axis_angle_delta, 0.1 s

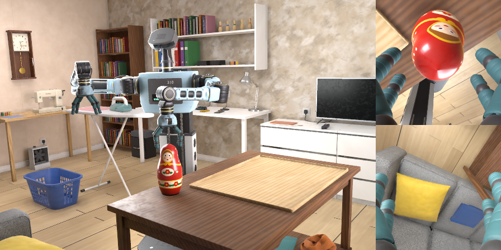R 391 -339 1104, 0 0 -100, 0 100 0, 112, tips 19 -66 131, 19 66 131, -19 66 131, -19 -66 131. L 565 143 985, 0 0 -100, 42 -91 0, 84, tips 19 50 131, 19 -50 131, -19 -51 131, -19 51 131. Base. Camera 2094 619 1339, -96 -24 -17, -24 97 -3

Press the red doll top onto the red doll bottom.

right position: 0.0 0.0 0.0; rotation: -0.76 -0.65 -0.04 0.1
left position: -1.8 0.3 4.2; rotation: 0.32 0.94 -0.14 0.2; gripper: 8.4; thumb: 0.0 0.0 0.0; index: 0.0 0.0 0.0; ring: 0.0 0.0 0.0
base: 0.0 0.0 0.0
